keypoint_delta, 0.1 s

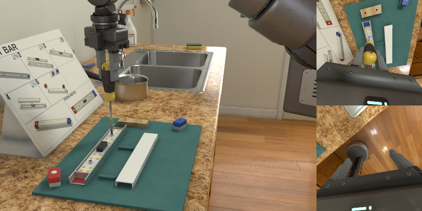R 334 115 1261, 0 100 0, 56 0 83, 110. L -129 232 839, 1 100 1, 80 0 -60, 31. Camera 427, 0 35 94, 100 0 0

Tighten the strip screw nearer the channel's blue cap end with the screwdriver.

R500500500 L499502501469500511534500486
